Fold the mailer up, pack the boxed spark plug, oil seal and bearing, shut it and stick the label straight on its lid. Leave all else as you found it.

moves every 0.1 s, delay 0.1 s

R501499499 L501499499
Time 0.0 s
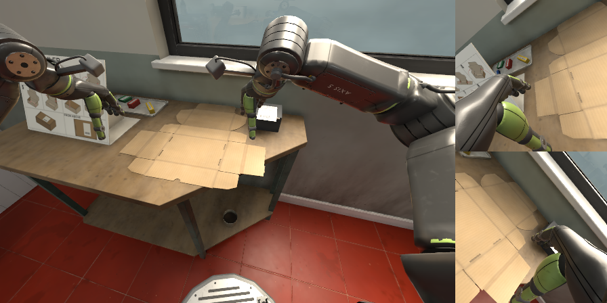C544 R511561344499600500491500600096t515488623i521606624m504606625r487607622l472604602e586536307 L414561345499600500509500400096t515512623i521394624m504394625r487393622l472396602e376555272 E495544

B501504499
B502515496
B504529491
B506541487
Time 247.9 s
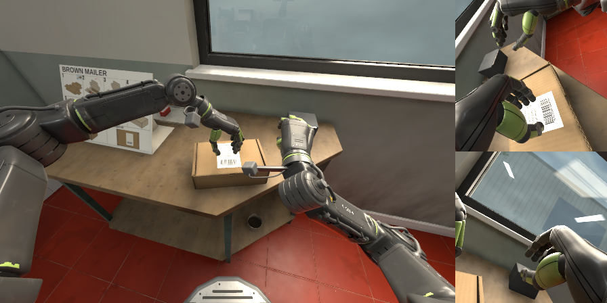C543 R536569344507557582519419555020t515530625i521565625m504564625r488565622l472567609e591604277 L496585341501600497403500477039t515480625i521426625m504426626r487426622l473424609e406543304 E500544

L505505483500495500500
L503510490500497500500
L501513496
L500514499
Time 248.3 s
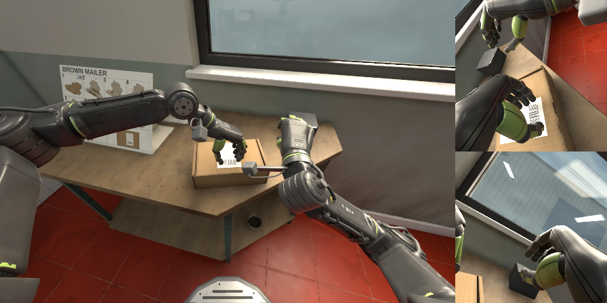C543 R536569345507558582519419555020t515530625i521565625m504564625r488565622l472567609e591604277 L498588335501600497404500471038t515480625i521426625m504426626r487426622l473424609e404542303 E500544

L499513500e501503501
L499508499
hold
L499506499499500501500
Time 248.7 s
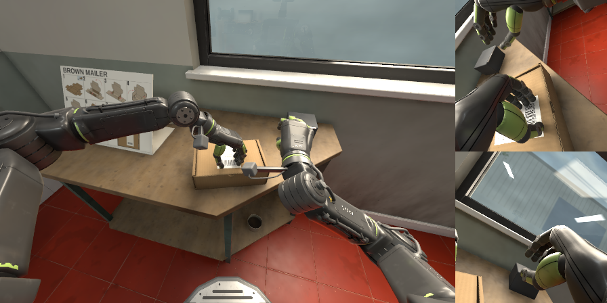C543 R536570345507557582520419555020t515530625i521565625m504564625r488565622l472567609e591604277 L498592335502600498404501471038t515480624i521426625m504427625r487426622l473424609e404544303 E500544

hold
L498504499
L498494499
Rt500494500i500505500m500506501r500506500l500506500 L497482499t500507500i500494500m500492501r500494500l500494500
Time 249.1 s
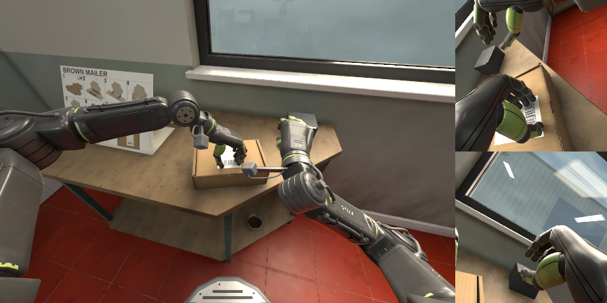C543 R536570345507558582520419556020t515530625i521565625m504564625r488565622l472567609e591604277 L498591335501600497404500471038t515480625i521426625m504427625r487426622l473424609e404544303 E500544

R501497499t500482500i500517500m500517501r500518500l500517500 L493473498t500514500i500487500m500485500r500487500l500489500
R504495499t500481500i500519500l499519500 L484472496m500487500
R507493499m500514500r500513500l500514499 L472475494m500493500
R509492499r500506500 L461477493l500498500
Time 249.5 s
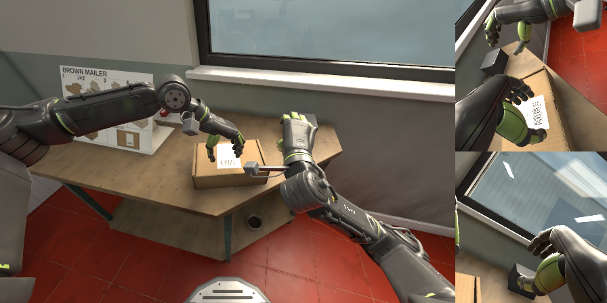C543 R537569345507558582519419555052t515513625i521581626m504579626r488581622l472584610e591603277 L493581334501600497404500471063t515492625i521415625m504413625r487414622l473414609e401541301 E500544

R510491500 L456478491l500498500e469495476
R510491500 L456479491l500498500e470495474
R510491500 L456479492e473497474
R510491500 L457479492e476499475
